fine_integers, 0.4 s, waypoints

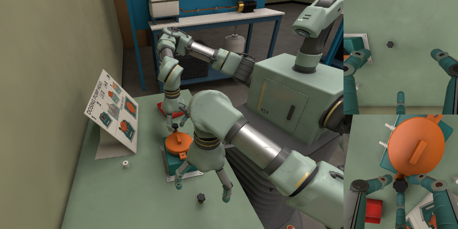R 405 -232 149, -1 0 -100, 93 -36 0, 37, tips 0 -27 147, 23 13 146, -23 14 147. L 482 77 209, 0 0 -100, -21 98 0, 125, tips 0 71 147, 61 -35 147, -61 -35 147. Base. Camera 679 316 669, -35 -72 -60, -88 48 -7
40470,-23215,14898,-25906,-17726,73,3737,0,-2666,14655,2288,1347,14623,-2319,1351,14675,48157,7663,20884,-3384,31228,-35,12543,0,7082,14664,6121,-3547,14686,-6119,-3517,14671,0,0,0

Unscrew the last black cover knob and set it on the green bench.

40420,-23305,14927,-31307,-2896,34,3694,0,-2633,14653,2307,1346,14618,-2327,1367,14670,48100,7585,20836,-3331,31241,-6,12560,0,7094,14661,6154,-3570,14677,-6148,-3547,14662,-8,-12,0
